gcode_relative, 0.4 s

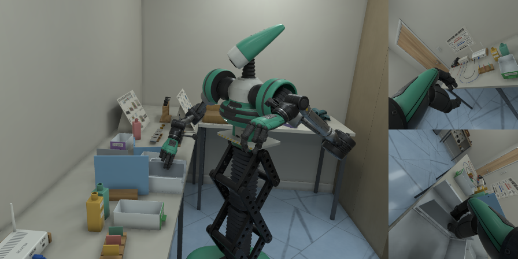R 367 -147 87, 26 -15 -95, 59 81 3, 1, tips 15 37 124, 23 54 125, 6 53 125, -10 41 60, -21 40 55. L 379 427 373, 34 -2 -94, -94 9 -34, 26, tips 15 -26 125, 23 -67 125, 7 -67 125, -10 -41 66, -22 -39 59. Base. Camera 1077 1110 719, -54 -79 -29, -83 56 4

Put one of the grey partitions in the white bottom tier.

T1 G91 G1 X2.1 Y-2.2 Z-22.9 A0.0 B0.0 C0.0 S0.6
